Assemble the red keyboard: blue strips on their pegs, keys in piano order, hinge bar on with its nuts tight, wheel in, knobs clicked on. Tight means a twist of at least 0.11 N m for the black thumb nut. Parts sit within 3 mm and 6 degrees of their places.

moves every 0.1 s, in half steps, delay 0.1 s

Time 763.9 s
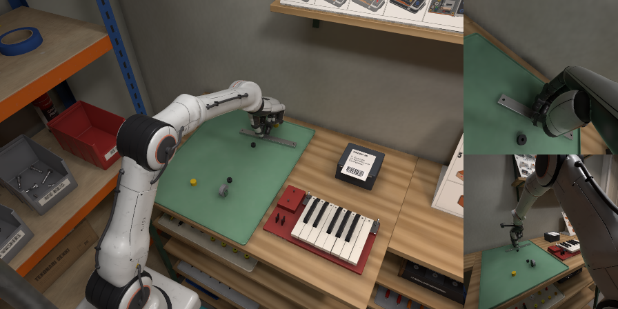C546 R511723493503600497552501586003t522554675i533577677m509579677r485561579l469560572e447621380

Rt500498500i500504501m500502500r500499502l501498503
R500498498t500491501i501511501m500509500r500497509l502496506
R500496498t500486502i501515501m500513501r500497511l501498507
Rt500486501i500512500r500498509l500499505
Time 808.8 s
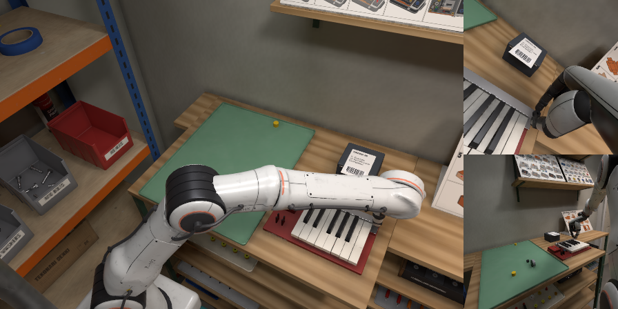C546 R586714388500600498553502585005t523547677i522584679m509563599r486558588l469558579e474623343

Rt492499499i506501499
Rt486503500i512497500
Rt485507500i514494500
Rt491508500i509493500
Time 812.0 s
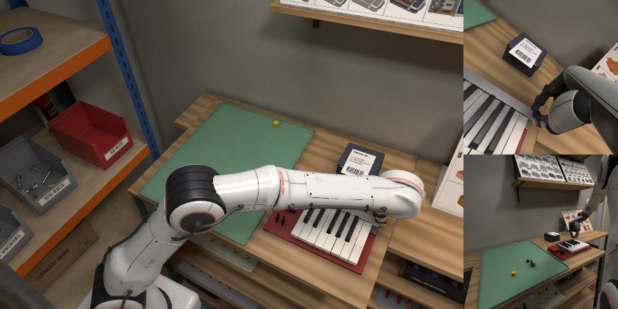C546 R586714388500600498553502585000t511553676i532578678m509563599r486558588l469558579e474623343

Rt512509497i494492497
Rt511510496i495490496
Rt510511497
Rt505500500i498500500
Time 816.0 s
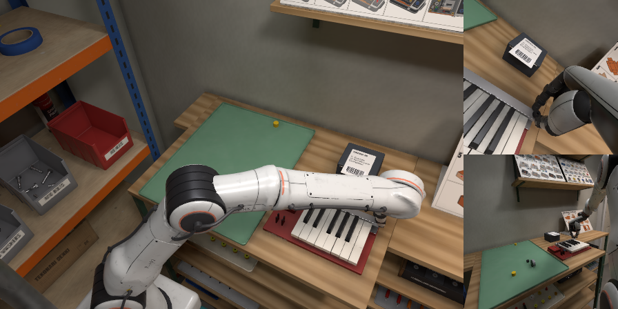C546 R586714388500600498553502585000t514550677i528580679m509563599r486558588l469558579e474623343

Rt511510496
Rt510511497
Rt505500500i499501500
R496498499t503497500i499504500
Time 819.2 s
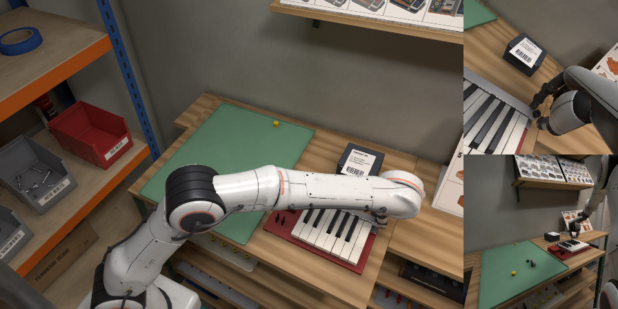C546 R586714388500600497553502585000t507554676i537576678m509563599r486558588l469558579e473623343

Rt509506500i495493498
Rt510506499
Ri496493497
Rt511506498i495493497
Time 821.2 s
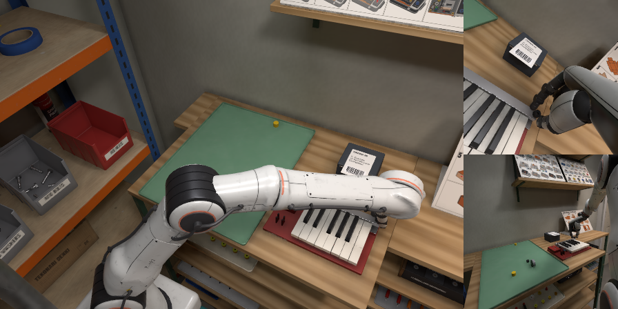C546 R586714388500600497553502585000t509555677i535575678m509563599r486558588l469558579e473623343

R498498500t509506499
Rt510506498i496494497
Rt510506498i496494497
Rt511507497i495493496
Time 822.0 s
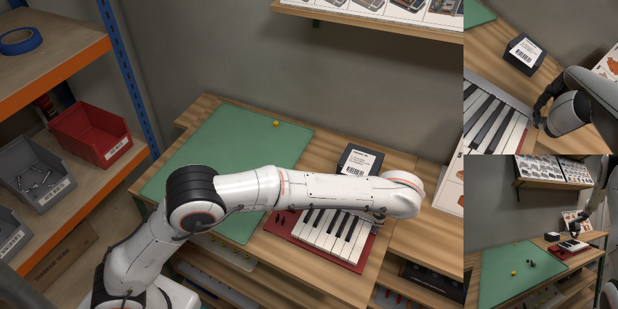C546 R586714388500600498553502585002t518549677i526581679m509563599r486558588l469558579e474623343

Rt504500500i498500500
Rt503497499i499503499
Rt501495499i499504499
Rt498497499i502503499
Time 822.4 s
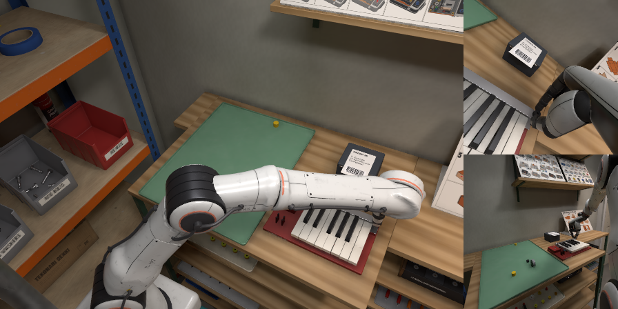C546 R586714388500600498553502585005t523547677i523584679m509563599r486558588l469558579e474623343

Rt491499500i507501500
Rt486504500i513497500
Rt485508500i513493500
Rt492509500i508492500
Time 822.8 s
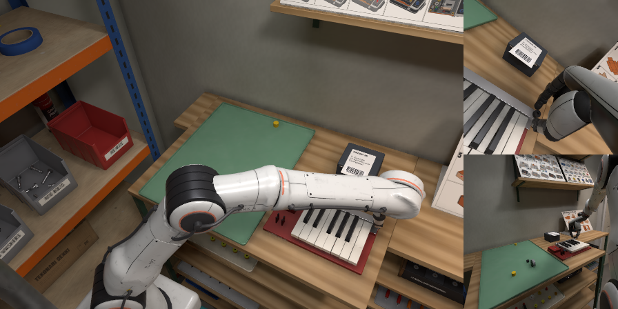C546 R586714388500600497553502585006t512546676i533584678m509563599r486558588l469558579e474623343

Rt500510500i500491499
Rt507511499i495489498
Rt509510499i494489497
Rt510506499i496493498
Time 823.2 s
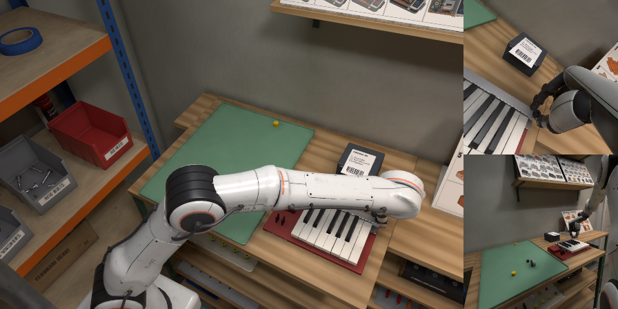C546 R586714388500600497553502585000t508555677i535576679m509563599r486558588l469558579e474623343

Rt510506499i496494497
Rt511506498i496494497
Rt512506498i495493497
Rt512507497i494493496
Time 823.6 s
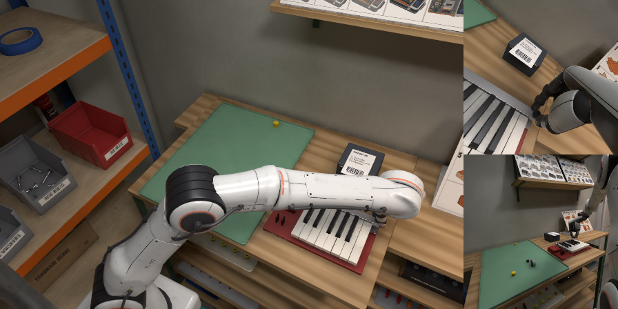C546 R586714388500600497553502585000t511553677i532578679m509563599r486558588l469558579e474623343

Rt512508497i494492496
R498498498t512510497i495491496
hold
Rt508512497
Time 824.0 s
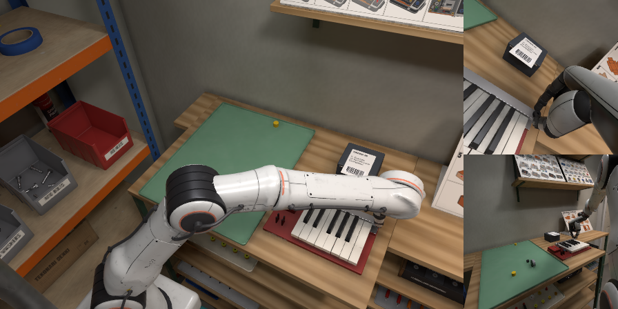C546 R586714388500600498553502585002t519549677i524581679m509563599r486558588l469558579e474623343

Rt504498499i499502500
Rt503495499i499505500
Rt500496500
Rt494498500i505502500
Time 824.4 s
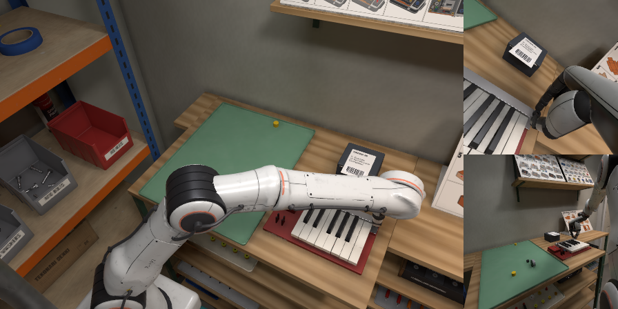C546 R586714388500600497553502585007t524546676i523585679m509563599r486558588l469558579e474623343

Rt487502500i511498500
Rt485507500i514494500
Rt488508500i510492500
Rt497509500i503492499
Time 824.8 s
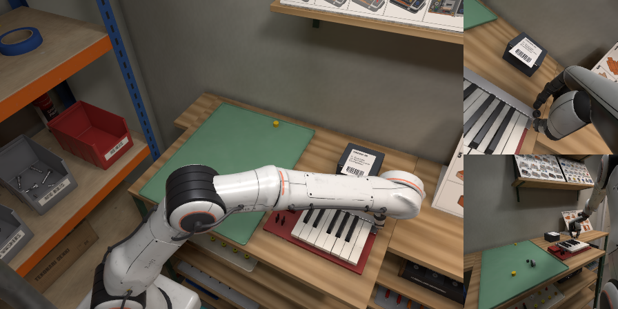C546 R586714388500600497553502585003t509548677i535582679m509563599r486558588l469558579e474623343

Rt505510499i497490498
Rt509511498i494489497
Rt510506499i495492498
Ri496493497
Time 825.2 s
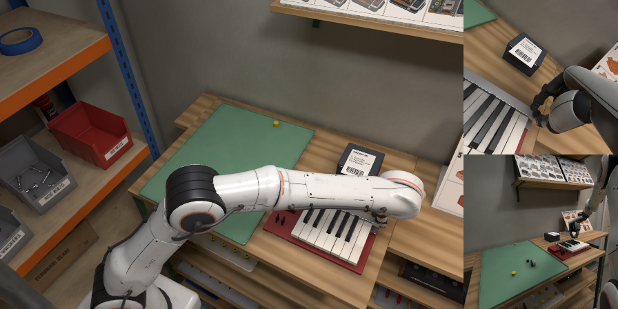C546 R586714388500600497553502585000t509555676i535576679m509563599r486558588l469558579e474623343

Rt510506499i496493497
Rt511506498i496493497
Rt512507498i495493497
Rt513508497i495492496
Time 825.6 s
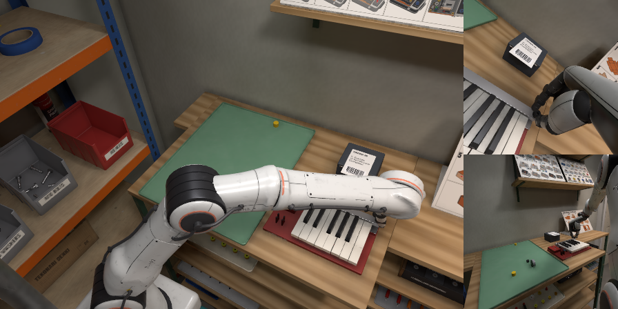C546 R586714388500600498553502585000t511552676i531578679m509563599r486558588l469558579e474623343

Rt512509497i494491496
Rt511510496
Rt510511496
Rt504499500i498501500
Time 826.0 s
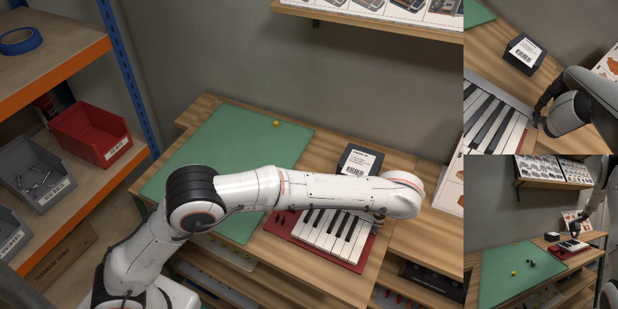C546 R586714388500600498553502585002t521549676i523582679m509563599r486558588l469558579e474623343

Rt503497500i499504500
Rt501496500i499505500
Rt497497500i503503500
Rt490500500i509500500
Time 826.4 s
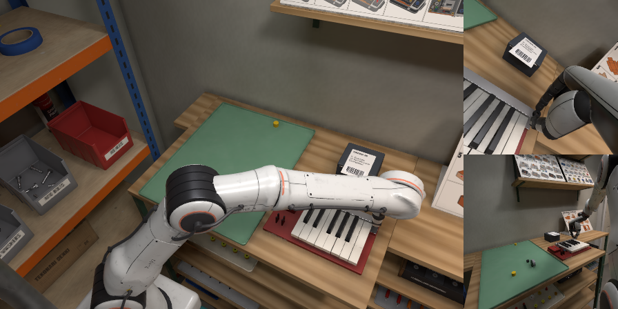C546 R586714388500600497553502585008t523546676i522585679m509563599r486558588l469558579e474623343

Rt484505500i513495500
Rt485508500i512493500
Rt493508499i506492499
Rt503509499i499491498
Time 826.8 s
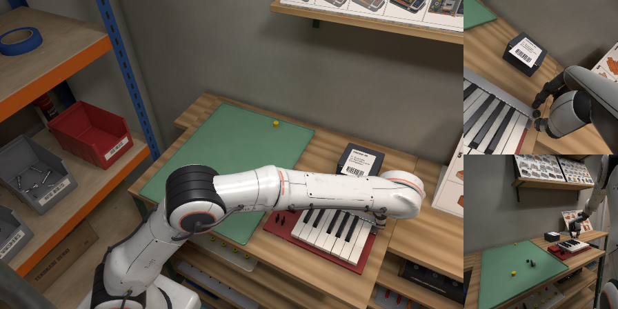C546 R586714388500600497553502585001t506550677i537581679m509563599r486558588l469558579e474623343

Rt509511499i495489497
Rt510507500i495492498
Rt509506499
Rt510506498i496493497
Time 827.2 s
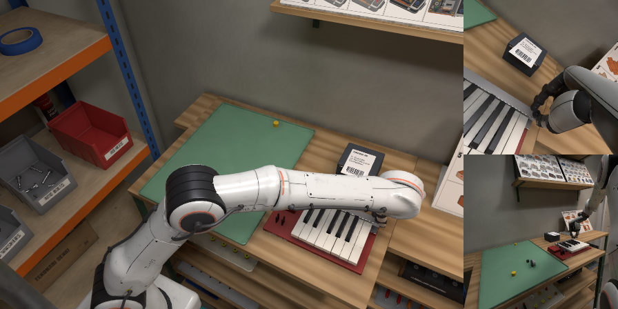C546 R586714388500600497553502585000t509555677i534577679m509563599r486558588l469558579e474623343

Rt510506498i495493497
Rt511506498
Rt512507498i495492497
Rt513509497i495492496
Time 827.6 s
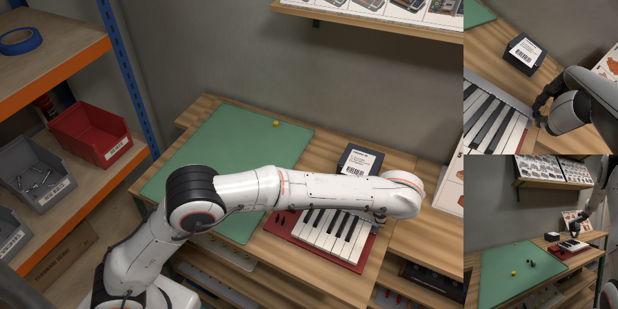C546 R586714388500600498553502585000t512552676i530579679m509563599r486558588l469558579e474623343

Rt512510497i495491496
Rt511511496
Rt505500500i497500500
Rt503497500i498502500
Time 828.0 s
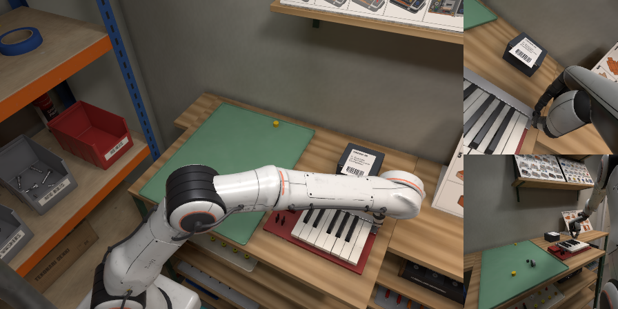C546 R586714388500600498553502585003t522549677i523582679m509563599r486558588l469558579e474623343

Rt502495500i499504500
Rt499496499i501503499
Rt492499500i506501500
Rt486504500i512498500
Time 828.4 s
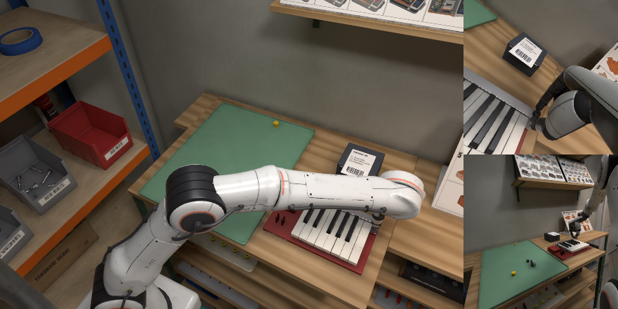C546 R586714388500600497553502585009t521544676i524586678m509563599r486558588l469558579e474623343

Rt485507500i514494500
Rt490508500i509493500
Rt499509499i502491499
Rt507511499i496489498
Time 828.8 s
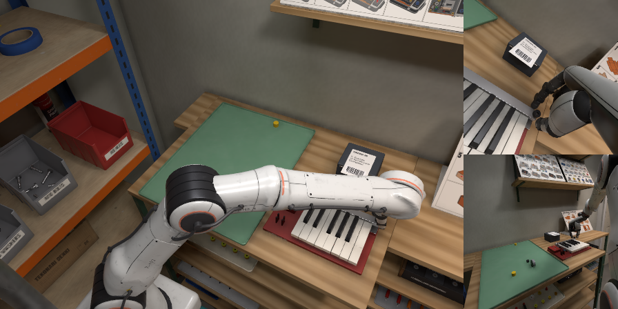C546 R586714388500600497553502585000t506551677i538580679m509563599r486558588l469558579e474623343

Rt509511499i494489497
Rt509506500i495493498
Rt510506499
Rt510506498i496493497
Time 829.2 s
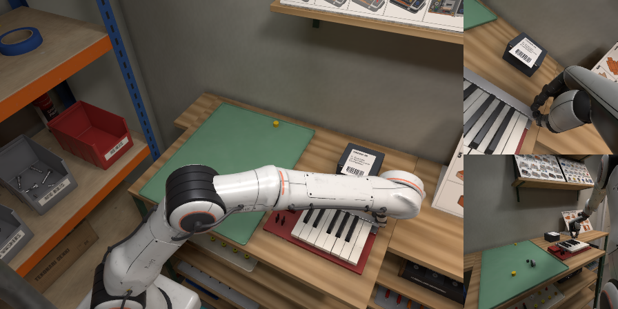C546 R586714388500600498553502585000t509555677i534577679m509563599r486558588l469558579e474623343

Rt511506497i495493496
Rt512507497i494493496
Rt512508497i494492496
R498498498t512509497i495491496
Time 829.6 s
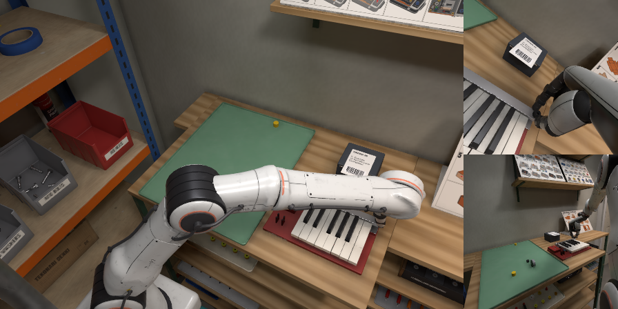C546 R586714388500600498553502585001t515550676i527581679m509563599r486558588l469558579e474623343

Rt511511497
Ri499489497
Rt504499500i498501500
Rt503496500i499504500
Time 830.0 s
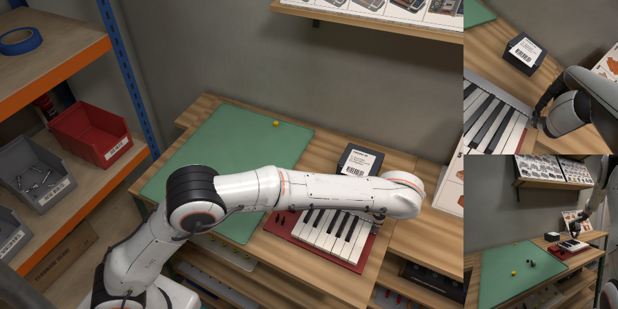C546 R586714388500600497553502585003t521549677i523583679m509563599r486558588l469558579e474623343

Rt502495500
R496498501t496497500i504502500
Rt489501500i510499500
Rt485506500i514495500
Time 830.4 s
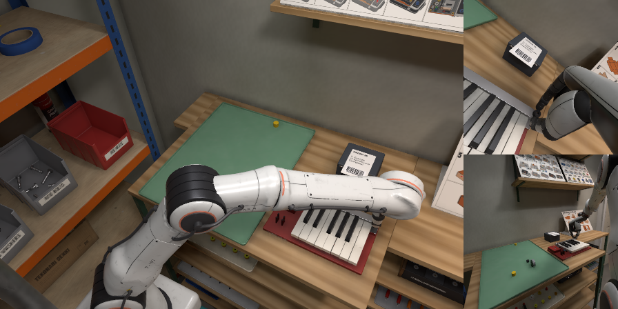C546 R586714388500600497553502585009t521544677i524586679m509563599r486558588l469558579e474623343

Rt487508500i512493500
Rt495509499i505492499
Rt504510499i498490498
Rt509511498i494489497
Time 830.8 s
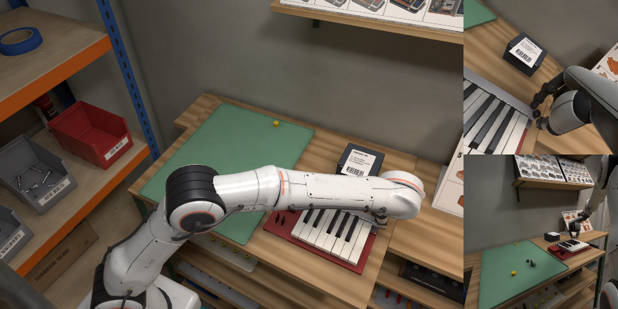C546 R586714388500600497553502585000t507553676i538578678m509563599r486558588l469558579e474623343

Rt510507499i495492498
hold
Rt510506499i496493497
Rt510507498i495493496
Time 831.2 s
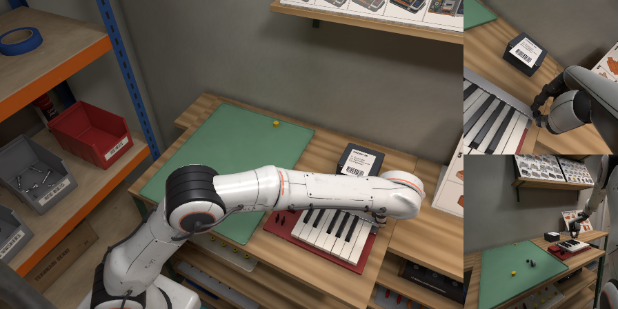C546 R586714388500600498553502585000t510554677i534577679m509563599r486558588l469558579e474623343

Rt511507497i494493496
Rt512508497i494492496
Rt511509497i495491497
Rt510510497i496490497
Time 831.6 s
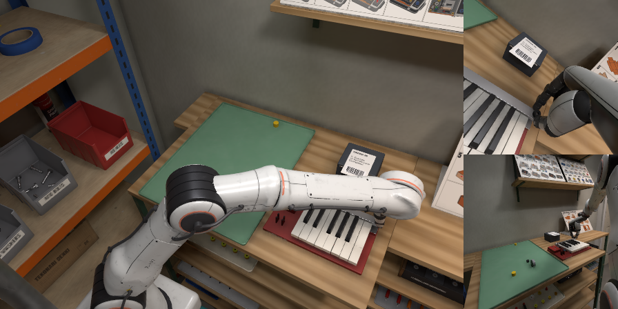C546 R586714388500600497553502585001t518550677i526581679m509563599r486558588l469558579e474623343

hold
Rt504499500i498500500
Rt502497500i499503500
Rt502495499i499504499
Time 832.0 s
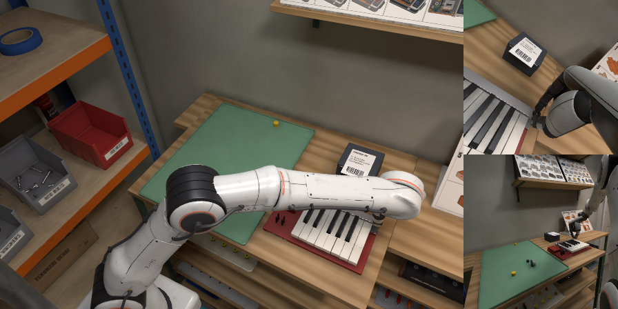C546 R586714388500600498553502585004t522548677i523583679m509563599r486558588l469558579e474623343

Rt498497499i502503499
Rt491499500i507501500
Rt485504500i512497500
Rt485507500i513493500
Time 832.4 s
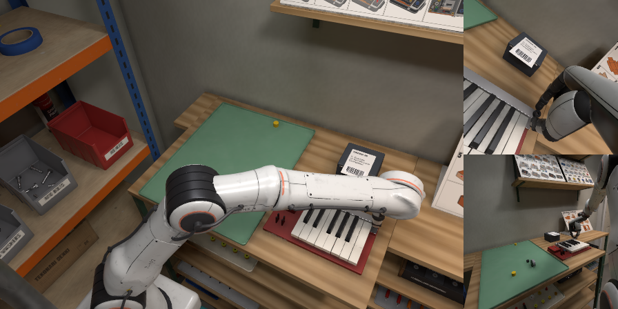C546 R586714388500600497553502585009t518545676i527586679m509563599r486558588l469558579e474623343

Rt492508500i508492500
Rt501509500i501491499
Rt507511499i495489497
Rt509511499i494489497
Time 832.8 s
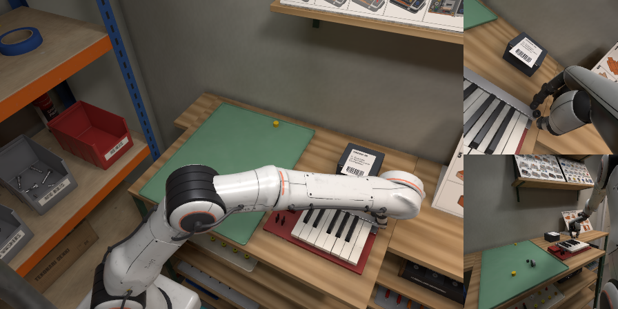C546 R586714388500600497553502585000t508554676i537576678m509563599r486558588l469558579e474623343

Rt509506499i495493498
Rt510506499i496494498
Rt511506498i496494497
Rt511507497i495493496
